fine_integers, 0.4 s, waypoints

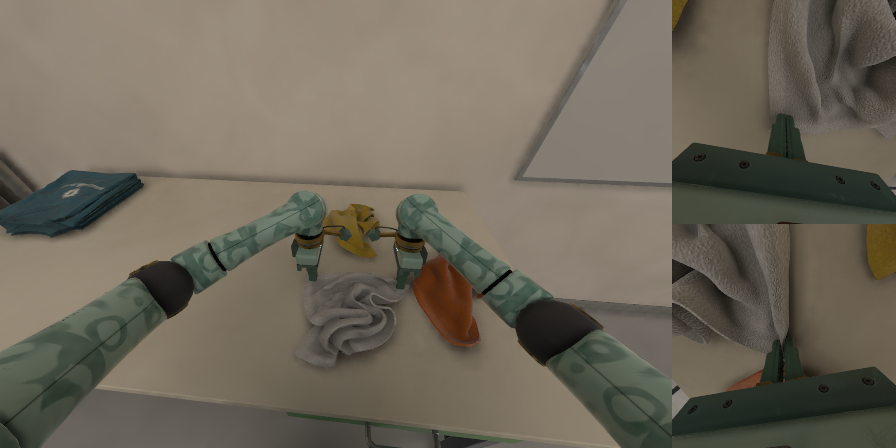R 543 -116 834, -19 0 -98, 98 2 -19, 4. L 531 117 844, -8 -1 -100, -100 -2 8, 0. Base. Head 7 40. Camera 168 10 1339, 76 9 -64, 12 -99 0
54269,-11640,83438,-21009,-21390,2032,426,53119,11685,84396,21998,-21475,-828,0,0,0,0,1220,6986

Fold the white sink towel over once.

54220,-11653,83194,-20989,-21390,2050,180,52624,11707,85044,22384,-21870,1,4430,2,-7,0,1245,6986
